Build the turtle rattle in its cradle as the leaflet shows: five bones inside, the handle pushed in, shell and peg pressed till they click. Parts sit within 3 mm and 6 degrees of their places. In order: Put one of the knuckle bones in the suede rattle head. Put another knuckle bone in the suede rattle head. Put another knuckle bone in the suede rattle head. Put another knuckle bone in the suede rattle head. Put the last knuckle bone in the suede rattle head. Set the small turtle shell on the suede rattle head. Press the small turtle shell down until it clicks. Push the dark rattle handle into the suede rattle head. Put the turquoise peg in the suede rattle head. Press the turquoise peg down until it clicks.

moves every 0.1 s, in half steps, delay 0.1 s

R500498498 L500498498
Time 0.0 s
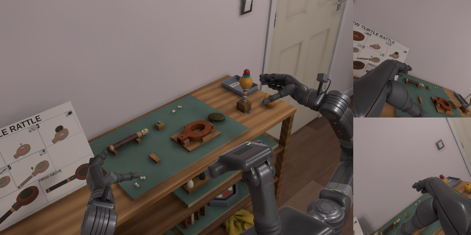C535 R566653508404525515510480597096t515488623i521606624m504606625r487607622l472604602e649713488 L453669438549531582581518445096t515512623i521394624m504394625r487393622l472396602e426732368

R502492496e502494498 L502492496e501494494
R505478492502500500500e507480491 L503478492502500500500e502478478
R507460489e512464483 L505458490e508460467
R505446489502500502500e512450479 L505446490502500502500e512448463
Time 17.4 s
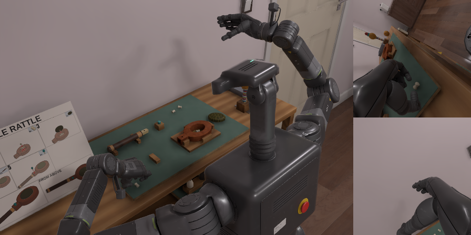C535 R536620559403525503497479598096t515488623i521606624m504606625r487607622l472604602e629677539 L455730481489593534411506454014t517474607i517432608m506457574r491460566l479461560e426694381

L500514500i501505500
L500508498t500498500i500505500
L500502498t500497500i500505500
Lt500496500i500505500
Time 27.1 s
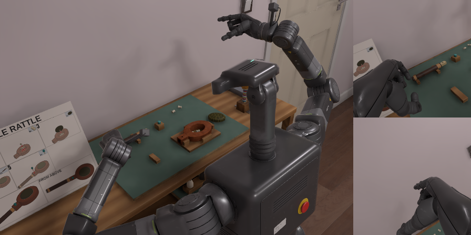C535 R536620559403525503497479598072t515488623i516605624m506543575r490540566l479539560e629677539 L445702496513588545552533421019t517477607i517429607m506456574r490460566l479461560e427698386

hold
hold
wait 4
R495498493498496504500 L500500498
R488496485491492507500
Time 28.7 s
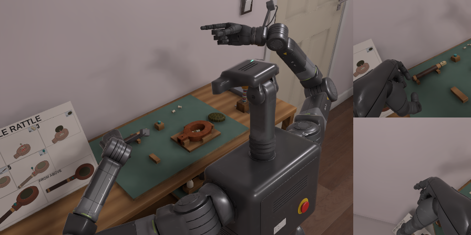C535 R523615542409484462459522589072t515488623i516605624m506543575r490540566l479539560e628677540 L445702496512588545552533421019t517477607i517429607m506456574r490460566l479461560e427698386

R479462449406446536500e492500503
R486458462396444535500e492502503
R492458479382442531500e489504505
R496460502374442528500e489504505
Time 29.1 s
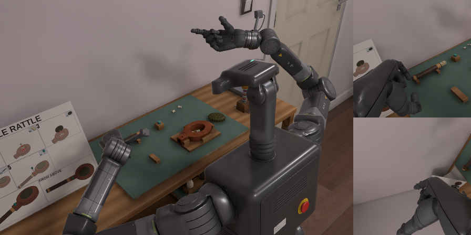C535 R520607534431441458428551547072t515488623i516605624m506543575r490540566l479539560e626678540 L445702496512588545552533421019t517477607i517429607m506456574r490460566l479461560e427698386

R495464524366440528500e489504505
R493476547358440527500e489504505
R491492567354440526500
R485514585350442526500
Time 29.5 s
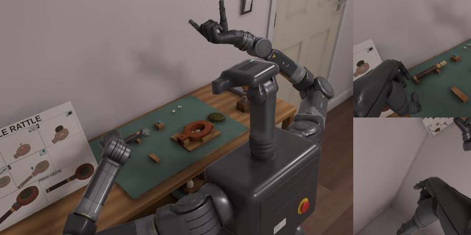C535 R520599542456412517416533457072t515488623i516605624m506543575r490540566l479539560e624678541 L445702496512588545552533421019t517477607i517429607m506456574r490460566l479461560e427698386

R479536596348446526500
R475560602346452527500e489502505
R473584602348460530500e487502505
R473606596350468530500e492502503
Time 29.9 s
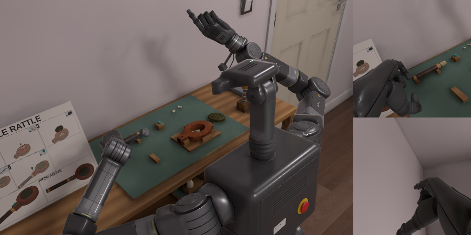C535 R515609564452457576440453435072t515488623i516605624m506543575r490540566l479539560e622679542 L445702496512588545552533421019t517477607i517429607m506456574r490460566l479461560e426698386

R475626584356478530500e492502503
R478640570360488529500e492502503 L502498498
R484648553368498528500e492500503
R492650535377508525500e492502503
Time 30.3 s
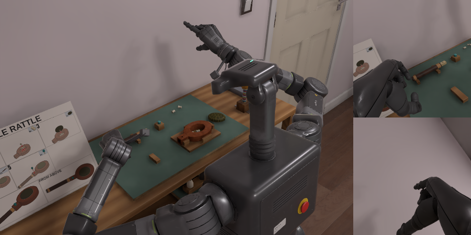C535 R509639581442528576462408504072t515488623i516605624m506543575r490540566l479539560e620680543 L445702496512588545552533421019t517477607i517429607m506456574r490460566l479461560e427698386

R500652520385518520500e487502505
R507642507396524515500e487504505
R513634495406528512500e492500503
R519620488419530507500e490498503
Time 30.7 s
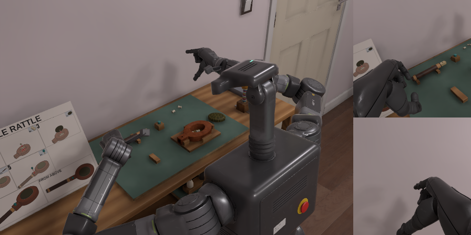C535 R510671584442568544479435573072t515488623i516605624m506543575r490540566l479539560e618681544 L445702496512588545552533421019t517477607i517429607m506456574r490460566l479461560e426698386

R524604483431530502500e490500503
R524590479440530499500e492500503
R523574478452528499500e492500503
R520556480462524498500e496500502
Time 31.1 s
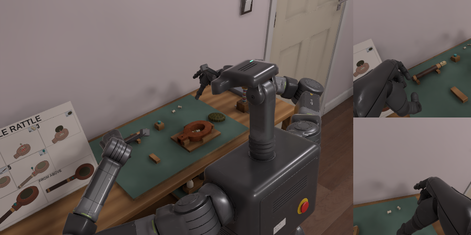C535 R514693580447582520499476597072t515488623i516605624m506543575r490540566l479539560e617681544 L445702496512588545552533421019t517477607i517429607m506456574r490460566l479461560e426698386

R518542482472518497500e496500502
R513526487482512496500
R509514493490506497500
R502502496
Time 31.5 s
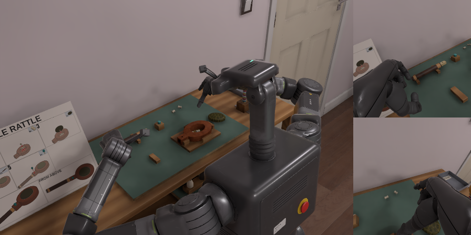C535 R517701576450586511510493599072t515488623i516605624m506543575r490540566l479539560e616681544 L445702496512588545552533421019t517477607i517429607m506456574r490460566l479461560e427698386

hold
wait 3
R500496498
R500494496
hold
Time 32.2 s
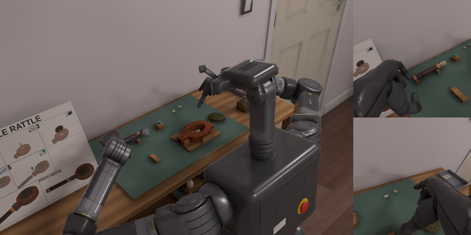C535 R517701576450586510510494599072t515488623i516605624m506543575r490540566l479539560e616681544 L445702496512588545552533421019t517477607i517429607m506456574r490460566l479461560e426698386

hold
R502498498
hold
R500500502t500504501i500496501
R493506507t500510501i500491501
R489510511t500511501i500489501
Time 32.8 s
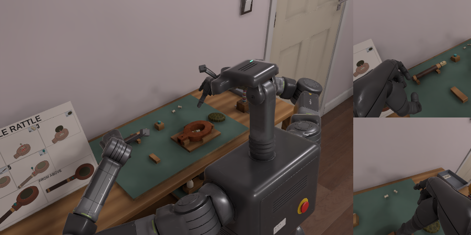C535 R518701576450586510510494599070t515488623i516604624m506543575r490540566l479539560e616681544 L445702496512588545552533421019t517477607i517429607m506456574r490460566l479461560e426698386

R489512513t500512500i499487497
R488510515t500510496i499487490
R488510515t500512488i501486483
R486512517t500512483i501489486
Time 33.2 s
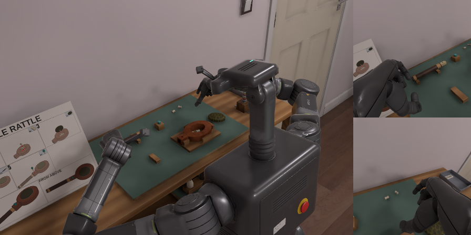C535 R515704579450586510510494599047t515503624i515587622m506543575r490540566l479539560e614682545 L445702496512588545552533421019t517477607i517429607m506456574r490460566l479461560e426698386

R484516518t500509486i501490492
R481518522t501510492i500497498
R481518522t501506497i501496499
R481518522i501497500
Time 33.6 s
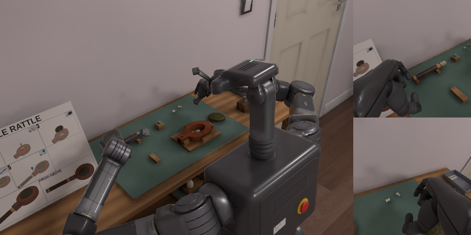C535 R511708584450586510510494599025t516518607i516574608m506543575r490540566l479539560e610684546 L445702496512588545552533421019t517477607i517429607m506456574r490460566l479461560e426698386

R481518522t500503500
R481518522i500498500
R481518522t500501500
R481518522t500506498i501491497m500500498r500500498l500500499e479502504
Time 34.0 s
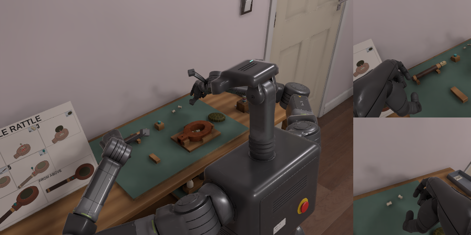C535 R507712589450586510510494599020t516522607i517571608m506543575r490540566l479539560e606686546 L445702496512588545552533421019t517477607i517429607m506456574r490460566l479461560e426698386

R481518522t500500499i500499500m500501500r501500500l500501500
R481516522t501500500r501500500l500500501
R481518522t500498501i499505501m500500501r500500501l500500501
R483518522
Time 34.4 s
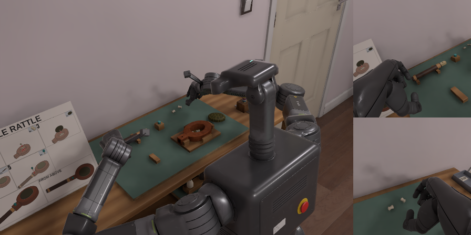C535 R503716594450586510510494599018t517524606i517569607m506544574r491540566l479539560e602687547 L445702496512588545552533421019t517477607i517429607m506456574r490460566l479461560e426698386

R484516518i500501500
R486516515
R488516515
R488516515
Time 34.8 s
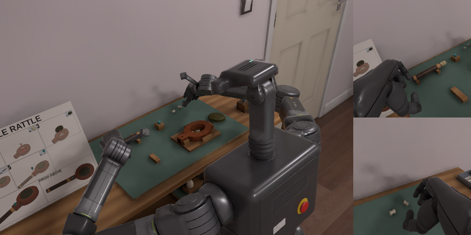C535 R500720598450586510510494599019t517523606i517571607m506543574r490540566l479539560e598689547 L445702496512588545552533421019t517477607i517429607m506456574r490460566l479461560e426698386

R488518515
R489516513
R491514511
R493510509
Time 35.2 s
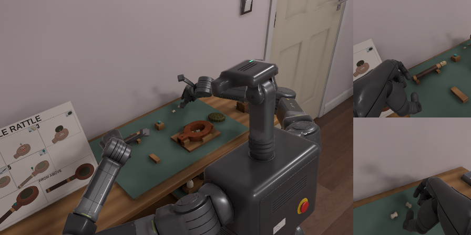C535 R497724601450586510510494599019t517523606i517571607m506543574r490540566l479539560e595691547 L445702496512588545552533421019t517477607i517429607m506456574r490460566l479461560e426698386

R493510507
R493512507
R493512507
R495510506
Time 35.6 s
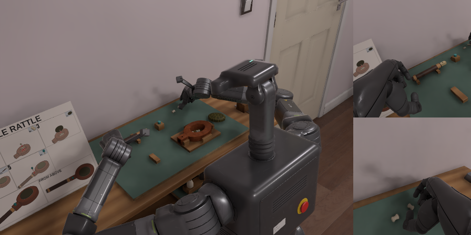C535 R495727603450586510510494599019t517523606i517571607m506543574r490540566l479539560e592692547 L445702496512588545552533421019t517477607i517429607m506456574r490460566l479461560e426698386

hold
hold
hold
R504508500t501504500i501496500
R504520502502498500500t501505500
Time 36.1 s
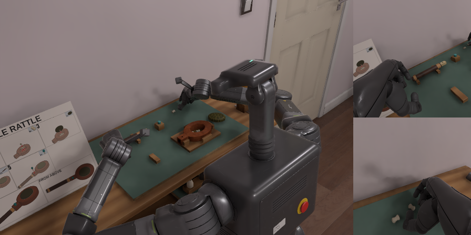C535 R495728603450586510510494599019t517523606i517571607m506543574r490540566l479539560e591692547 L445702496512588545552533421019t517477607i517429607m506456574r490460566l479461560e426698386

R504526502i500495500e500506498
R502520500i500495500
R502512498i500495500
R500506498t500501500i501495500
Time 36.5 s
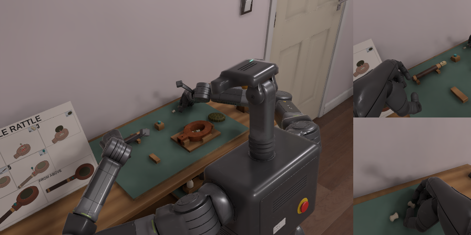C535 R495732604450586511509493599011t518528606i517565607m506543574r490540566l479539560e592694547 L445702496512588545552533421019t517477607i517429607m506456574r490460566l479461560e427698386

R500500498t500503500i501495500
R500500498t500503500i501495500
Rt500504500i500495500
Rt500504500i500495500
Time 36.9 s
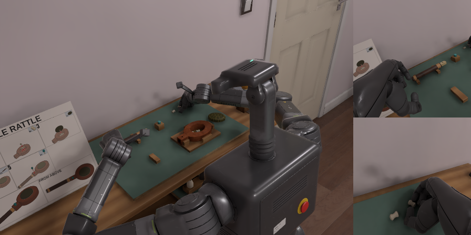C535 R495733604450586511509493599006t518530606i519559608m506543574r490540566l479539560e592694546 L445702496512588545552533421019t517477607i517429607m506456574r490460566l479461560e427698386

Rt500504500i500495500
Rt500504500i501495500
Rt499500499i500499499
R502498498t500502498i501497497m500500498r500500498l500500498
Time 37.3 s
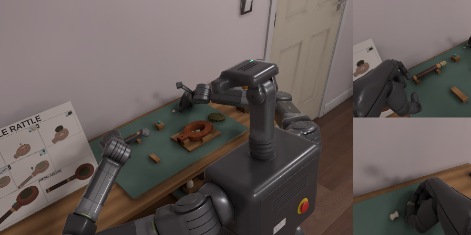C535 R495733604450586511509493599001t518533607i519555609m506543574r490540566l479539560e592694546 L445702496512588545552533421019t517477607i517429607m506456574r490460566l479461560e427698386

R502488496t500505497i501495496m500500497r500500497l501500497
R505474490500498496500t500503499i500497498m500500497
R511448473499492490500t500501500i500498499m500500497r500500497l501501497
R517434452500484484500m500500497r500500497
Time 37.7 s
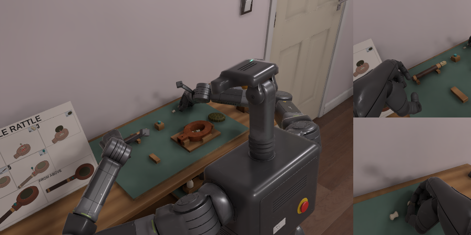C535 R495732603450586511510493599000t518534606i519555607m506543572r490540564l479539558e592693547 L445702496512588545552533421019t517477607i517429607m506456574r490460566l479461560e427698386

R528436429500480478500m500500497l500500498
R534452409501478474500i500497498m500500497r500501498l500500498e536464504
R539472398499476474500t500502498i501496498m500500497r500501498l500500498e536470502
R542488394499476474500t500503498m500500497r500501497l500501498e536480498
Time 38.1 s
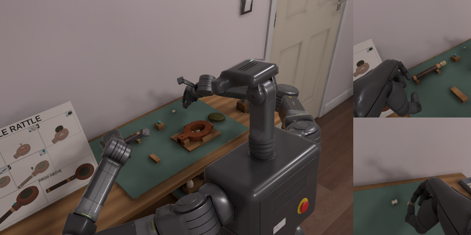C535 R501720590462592505496492600000t518534606i519555608m506543568r490540561l479540555e598687548 L445702496512588545552533421019t517477607i517429607m506456574r490460566l479461560e427698386

R542498392499476474500m500500497l500501498e528486497
R542498392499478474500t500504498i501494497r500501498l500501498e522484498
R542500392499478474500m500501498r500501498
R540500396499478474500t500505498i501492497l500501499
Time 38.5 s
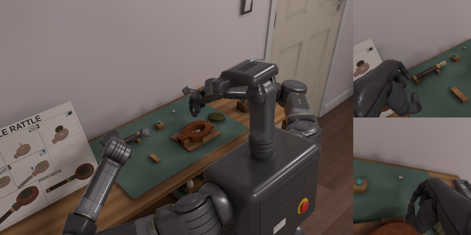C535 R510719569479598501479495598000t518535606i519555608m507543565r490541558l478541552e604683547 L445702496512588545552533421019t517477607i517429607m506456574r490460566l479461560e426698386

R532512413498480478500r499501499l500501499
R523520436500484482500
R512518465
R506506487498496496500t500504498i501495496m500501499r500501499
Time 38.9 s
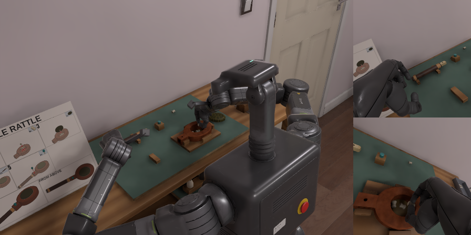C535 R517722551494600499466499594000t518534606i519554609m506544563r490542556l478542551e605682547 L445702496512588545552533421019t517477607i517429607m506456574r490460566l479461560e426698386

Rt500502499i501496497m500500501r500501500l501499501
Rm500500502r500500502
Rm500499503l501499502
Rt500501500i500498499m500500501r500500501l500500501
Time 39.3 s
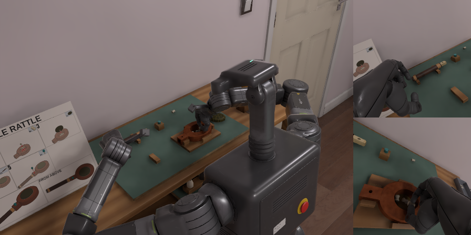C535 R518723550496600498464500593000t518534606i519555609m506545564r490543557l478541552e605683547 L445702496512588545552533421019t517477607i517429607m506456574r490460566l479461560e426698386

Rt500500499i499500500m500500498r500500498l500501499
Rt500499500i500501500m500500498
Rt500498500i500502500m500500498
Rt500497500i500503500
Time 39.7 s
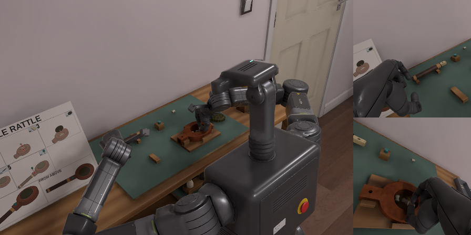C535 R518723550496600498464500593001t518534606i518555609m507544564r490542556l478542551e605683547 L445702496512588545552533421019t517477607i517429607m506456574r490460566l479461560e426698386

Rt500495500i499507500m500500502r500500502l500499501
Rt499491500i498511499m500500506r500499504l500498503
Rt499490500i499512499m500499508l501498506
Rt499494500m500499507r500498506l500500504
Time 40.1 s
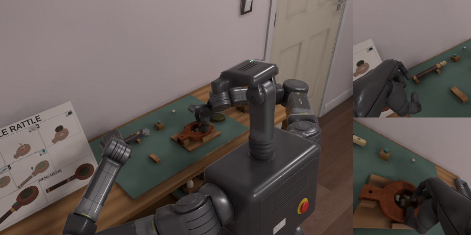C535 R518723550496600498464500593008t518530606i518560609m507544564r490542557l478541552e605683547 L445702496512588545552533421019t517477607i517429607m506456574r490460566l479461560e426698386

Rt500499500m500500505r500499505l500500502
Rm500500503r500499505l500500502
Rt500501500m500500502r500500502
Rr500500502
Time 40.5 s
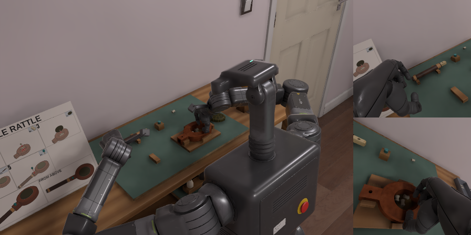C535 R518723550496600498464500593019t517523606i517570608m507543572r490540564l478540556e605683547 L445702496512588545552533421019t517477607i517429607m506456574r490460566l479461560e426698386

Rl500500501
R498492502502500500500
R493482509502496498500l501500501
R481480528507492493500
R466488553511486487500e465486506
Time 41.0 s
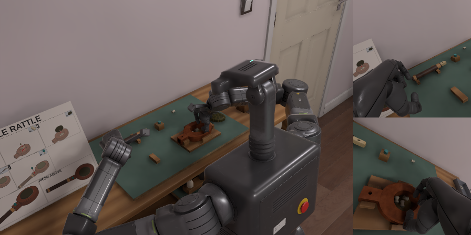C535 R517722550496600499464500593019t517523606i517570608m507543574r490540566l478540558e604682547 L445702496512588545552533421019t517477607i517429607m506456574r490460566l479461560e426698386

R452496571516482484500l500499501e453486507
R447498581516478482500e449488506
R444498584516478482500e443492504
R444498584518478482500e443492502
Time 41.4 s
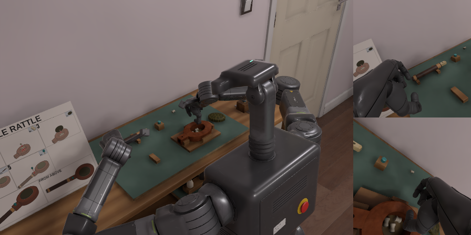C535 R510720562505600507454497589019t517523606i517570608m507543574r490540566l479539559e596680549 L445702496512588545552533421019t517477607i517429607m506456574r490460566l479461560e426698386

R445498582518478482500e440492499
R447500583518478482500e440494497
R449506579518478484500e438496495
R456518570518478484500
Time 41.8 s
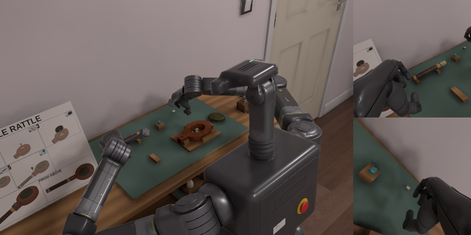C535 R498720582518596521439494579019t517523606i517570608m507543574r490540566l478539560e583678549 L445702496512588545552533421019t517477607i517429607m506456574r490460566l479461560e426698386

R466528555516482486500
R476534538511486489500
R486528521509490493500
R495514510
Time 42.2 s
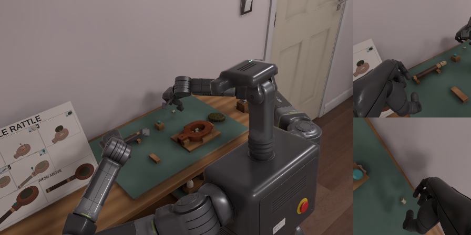C535 R490725594525591532429494570019t517523606i517570608m507543574r490540566l478539560e574679547 L445702496512588545552533421019t517477607i517429607m506456574r490460566l479461560e426698386

hold
hold
hold
hold
hold
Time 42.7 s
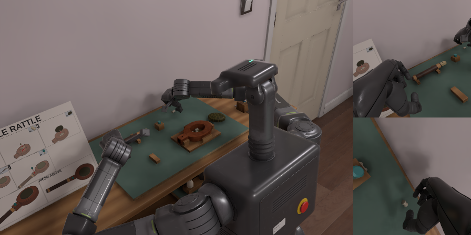C535 R489727595525590535427494568019t517523606i517570608m507543574r490540566l478539560e573680547 L445702496512588545552533421019t517477607i517429607m506456574r490460566l479461560e426698386

hold
R504500500
hold
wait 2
R500508500t500503500i500497500
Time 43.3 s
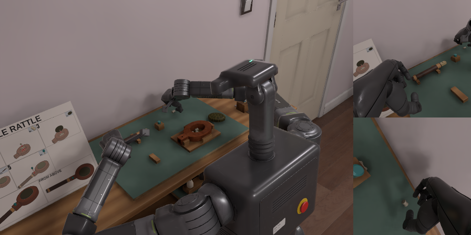C535 R489727596525590535427494568019t517523606i517570608m507543574r490540566l478539560e573680547 L445702496512588545552533421019t517477607i517429607m506456574r490460566l479461560e426698386

R500520502t500505500i500495500
R502526502i500495500
R502522500i500495500
R502514498i501495500
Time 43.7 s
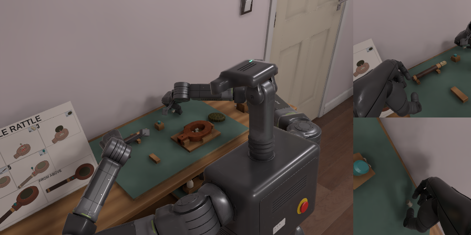C535 R489732596525590535427494568012t517527606i517566608m507543574r490540566l478539560e573682547 L445702496512588545552533421019t517477607i517429607m506456574r490460566l479461560e426698386

Rt501502500i501495500
R502502498t501502500i501495500
Rt501503500i501495500
Rt500504500i500495500
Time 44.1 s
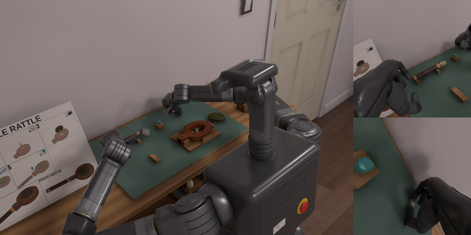C535 R489733596525590535427494568007t517529606i518560608m507543574r490540566l478539560e573683547 L445702496512588545552533421019t517477607i517429607m506456574r490460566l479461560e426698386

R500500500t500504500i500495500
Rt500504500i500495500
Rt501504500i501495500
Rt501501499i501498499
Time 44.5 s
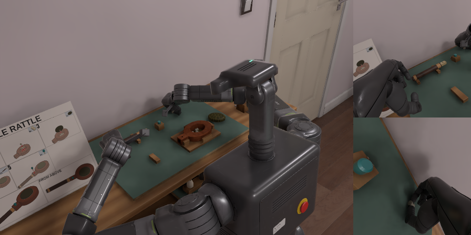C535 R489733596525590535427494568002t517533607i518556609m507543574r490540566l478539560e572683547 L445702496512588545552533421019t517477607i517429607m506456574r490460566l479461560e426698386

R504500498t501503498i501496497m500500498r500500498l500500498
R504492496500498500500m500500497r500500497l501500497
R505478492500496500500t500504498i500495497m500500497
R513458477500486498500t500504498m500500497r500500497l501501497
